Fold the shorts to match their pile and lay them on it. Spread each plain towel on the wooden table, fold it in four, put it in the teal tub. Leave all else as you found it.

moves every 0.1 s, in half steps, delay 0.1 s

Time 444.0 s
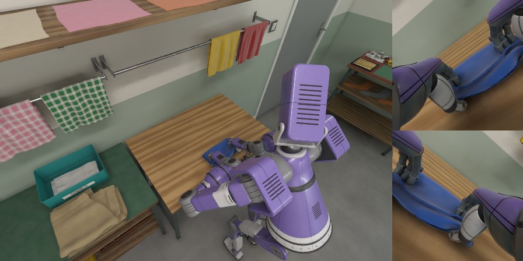C548 R570755436485597519438476575036t515522624i521572625m504573625r487574622e662711440 L542755413487597520555524420033t516474624i521426625m504425625r488426622e505713332

R498506503503502502500t500503500i500498500m500498500r500497500 L498504503504500505500t501485495i500513497r500506500
R497506505505502503500t501507499i500496499r500494500 L496504502503500502500t500495499i500510498m500505500r500506500
R498506503505500503500t502521495i500488497m500494498 L496506502503500502500t500498501i500508499r500505500
R498504503507500504500t503533489i499481495m500491497r500495500 L496506502505500503500t499500501i500507499r500505500
R498504503506500506500t503532487i499480494m500490497 L498506503505500503500t499500501i500506500m500502501r500504500
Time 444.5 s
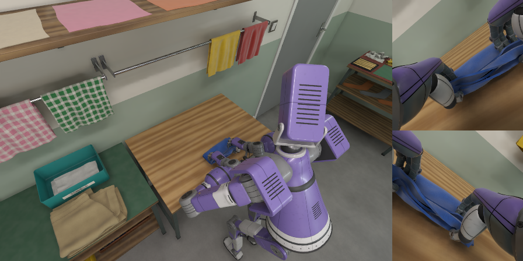C548 R569755437482596522439471574025t516529623i521568624m504570624r487569622e662711439 L541755414484596524554529421011t517460620i521434624m504433624r488433622e505714332

R498506503504500505500i499482494m500490498r500496500 L496506502506500506500t499501501i500504500r500504500
R500506504505500503500t503520491i500481494m500491498r500496500 L496506502506500506500t499499500i500505499
R500506504507500504500t503520491m500491498r500495500 L496508502507500504500t500494499i500508498m500503500r500503499
R498508503508500507500t503521490i500480493m500491497r500496500 L496506502509500505500t500492497i500509497m500504499
R498508503509500508500t502521490i499480493m500490497r500496500 L496506502509500508500t501483493i499514495m500506498r500503499
